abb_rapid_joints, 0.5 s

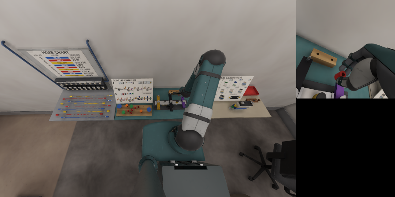R joints 20 59 118 -34 0, 515 -150 169, 0 0 -100, 94 -34 0, 13, tips 15 34 124, 24 62 125, 6 62 125. Torso joints 964. Head 0 62. Camera 4 173 1037, 47 0 -88, 0 -100 0
MoveAbsJ [20.1,59.2,117.8,-33.7,0.1], vmax, fine, tool0;
g_MoveTo 13.0;
Set_thumb [15.2,33.9,124.4];
Set_index [23.7,61.9,125.1];
Set_middle [6.4,61.8,125.4];
Set_torso [964.5];
Set_head [0.0,62.0];

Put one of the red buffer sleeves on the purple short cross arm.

MoveAbsJ [25.7,62.9,110.5,-30.2,-0.1], vmax, fine, tool0;
g_MoveTo 12.4;
Set_thumb [15.2,34.6,124.3];
Set_index [23.7,61.6,125.1];
Set_middle [6.4,61.2,125.1];
